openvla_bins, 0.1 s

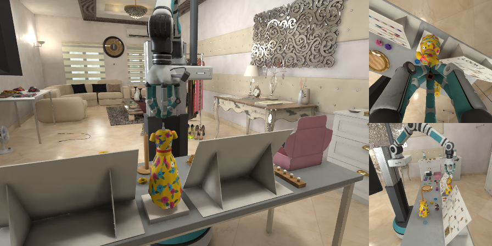R -70 -33 688, -1 97 25, -99 -4 11, 14, tips 0 -16 146, 15 -5 146, 9 12 147, -9 12 146, -15 -5 147. Base. Camera 493, 1 -97 -24

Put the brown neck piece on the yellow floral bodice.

128 129 128 129 128 128 1 128 128 128 128 128 128 128 128 128 128 128 128 128 128 128 128 128 128
